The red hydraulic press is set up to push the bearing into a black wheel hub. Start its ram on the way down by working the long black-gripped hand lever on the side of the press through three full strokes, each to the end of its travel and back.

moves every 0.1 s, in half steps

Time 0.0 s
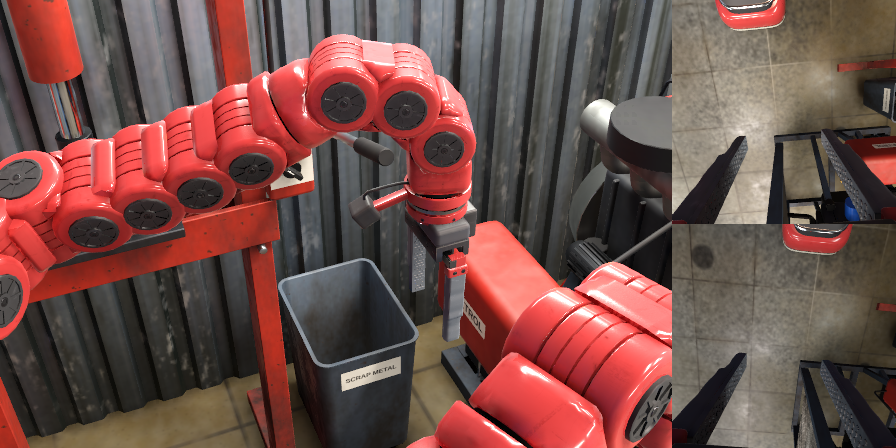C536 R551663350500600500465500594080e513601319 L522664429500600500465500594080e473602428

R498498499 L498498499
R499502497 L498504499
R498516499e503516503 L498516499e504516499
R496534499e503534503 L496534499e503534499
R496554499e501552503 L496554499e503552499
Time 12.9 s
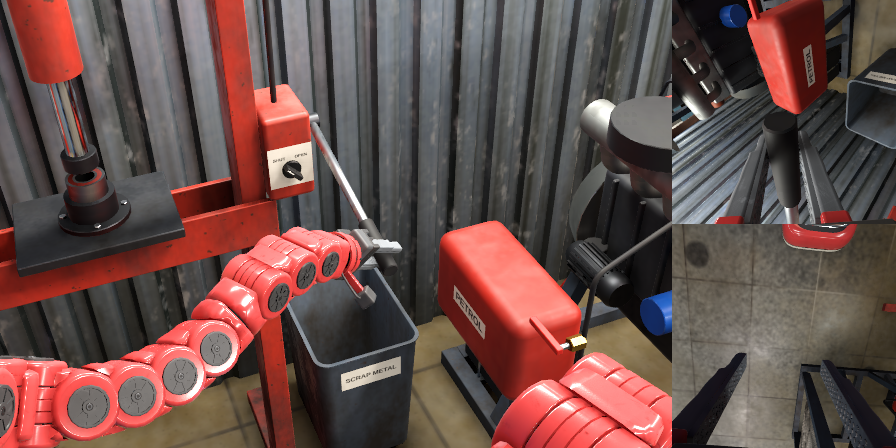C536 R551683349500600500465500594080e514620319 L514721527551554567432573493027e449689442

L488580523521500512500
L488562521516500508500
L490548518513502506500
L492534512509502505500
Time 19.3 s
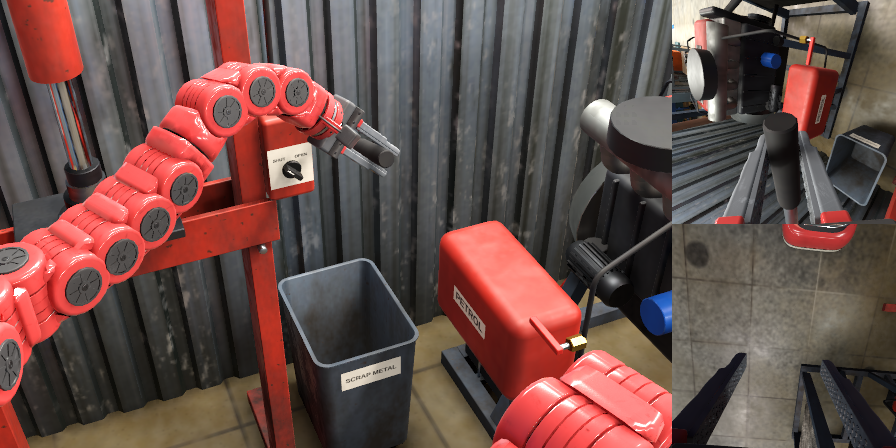C536 R551683350500600500465500594080e513620319 L514673527562572532444569454027e438640471

hold
hold
hold
L496496501501498496540
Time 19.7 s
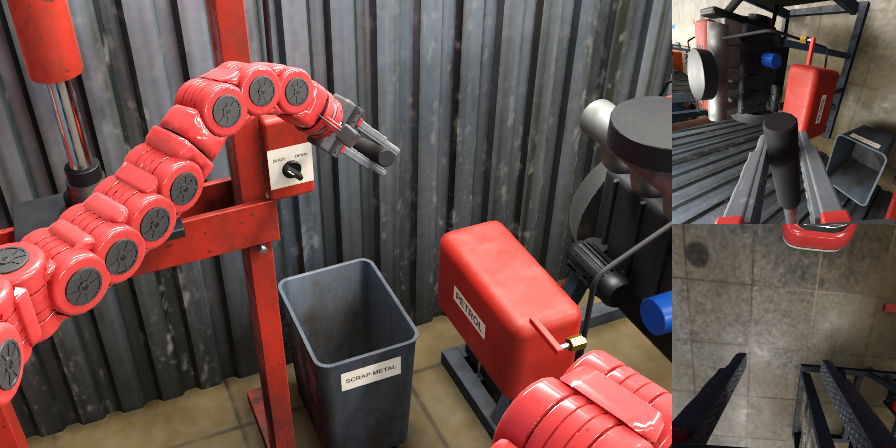C536 R551683350500600500465500594080e513620319 L514673527562571532445569453027e438640471

L496494501501498496540
L494492500501498496540
L493486495501500496540
L481466489
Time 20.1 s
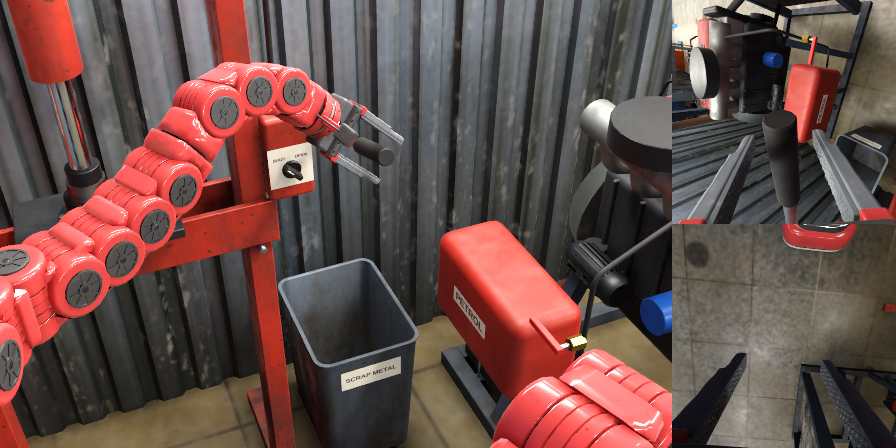C536 R551683350500600500465500594080e513620319 L514672527563571532446570453067e438641471

L469442481
L452414473e473468497
L442398467
L438390466
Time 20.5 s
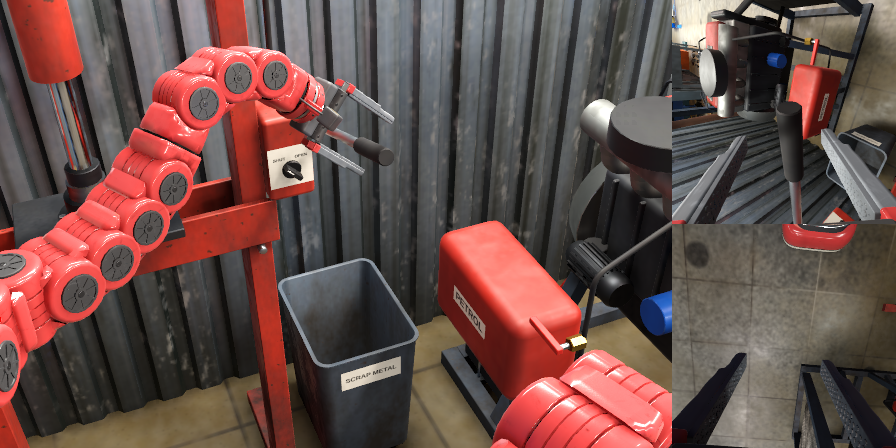C536 R551683350500600500465500594080e513620319 L507662524564570533447571454080e434639470

L442396465e464438500
Re503502503 L452414473e459434503
L465438477e460438501
L477462486e470456502
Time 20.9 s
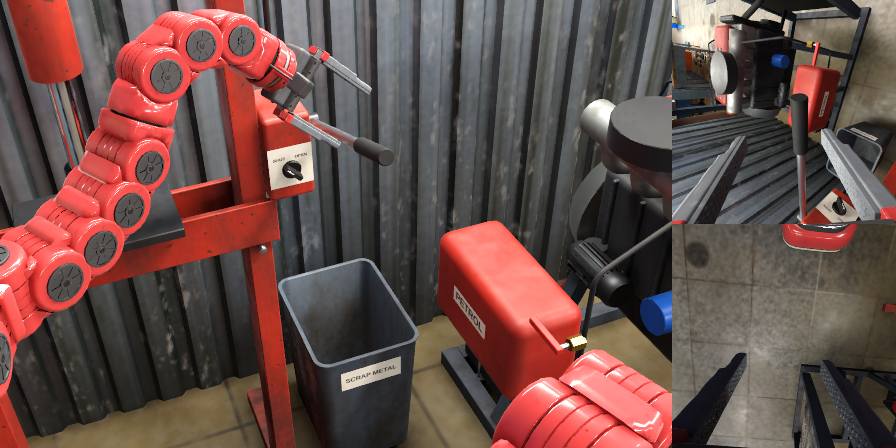C536 R551683350500600500465500594080e514621319 L500648520564570533447571454080e428630470

L489480490499500502500
hold
hold
hold
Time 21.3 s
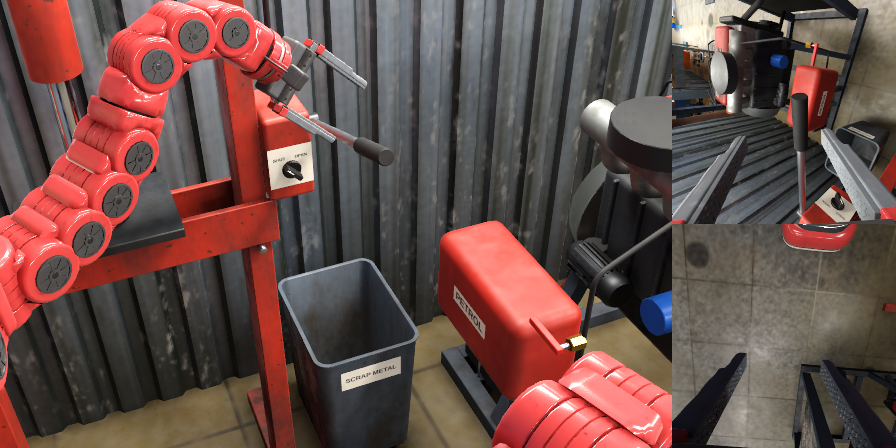C536 R551683350500600500465500594080e514622319 L499646519563570533446570453080e426627470

hold
hold
hold
hold
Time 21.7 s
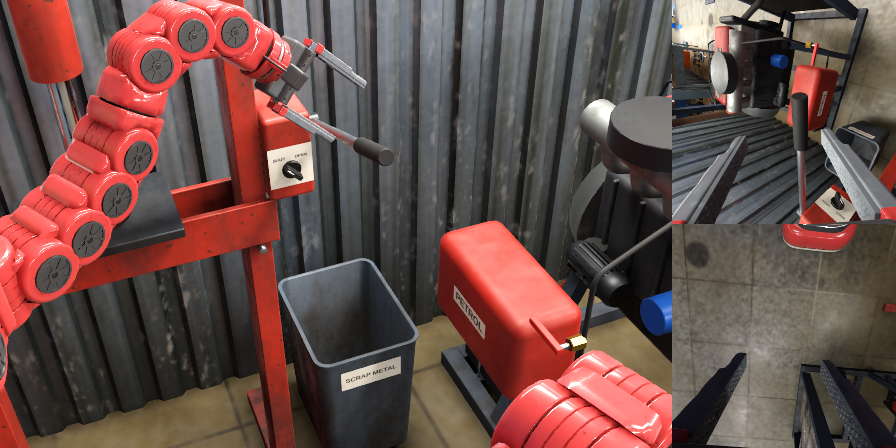C536 R551683350500600500465500594080e514622319 L498646519563570533446570453080e426627470

hold
hold
hold
hold
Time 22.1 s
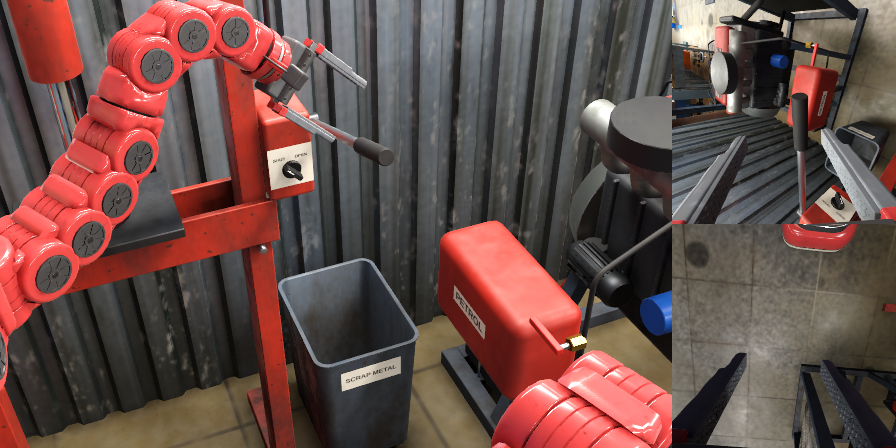C536 R551683350500600500465500594080e514622319 L498646519563570533446570453080e426627470

hold
hold
hold
hold
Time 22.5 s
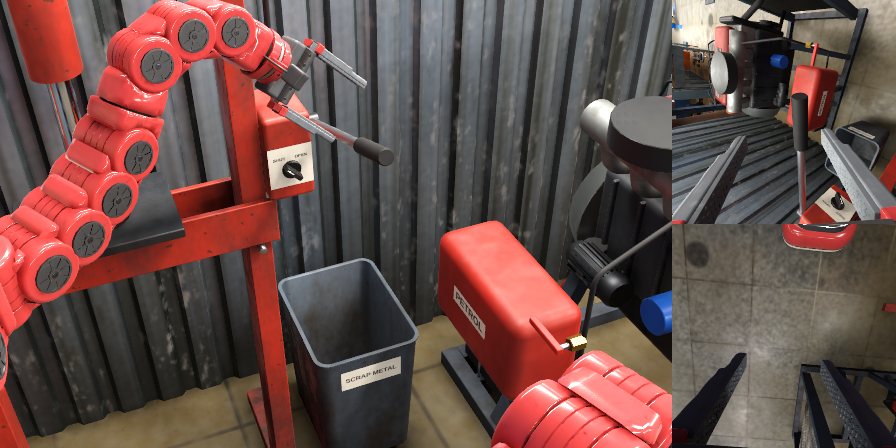C536 R551683350500600500465500594080e514622319 L498646519563570533446570453080e426627470

hold
hold
hold
hold
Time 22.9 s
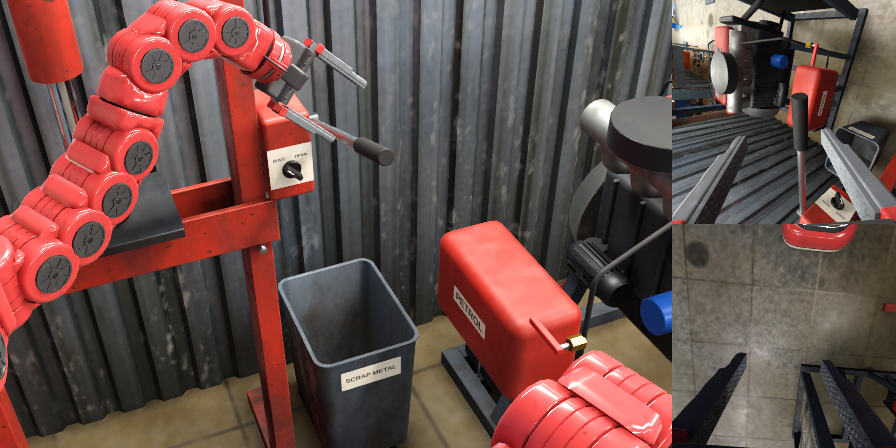C536 R551683350500600500465500594080e514622319 L498646519563570533446570453080e426627470

done
